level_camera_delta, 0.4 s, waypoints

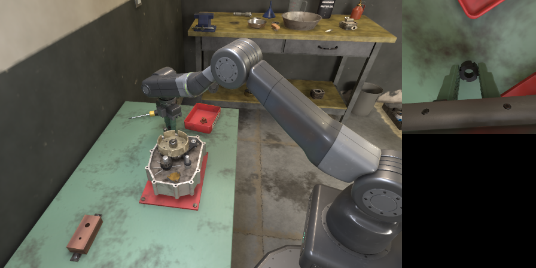R -138 633 816, 0 100 0, 69 0 -73, 26. Camera 676, -1 64 77, 100 1 0

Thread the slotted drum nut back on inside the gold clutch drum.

R503451481500466500474
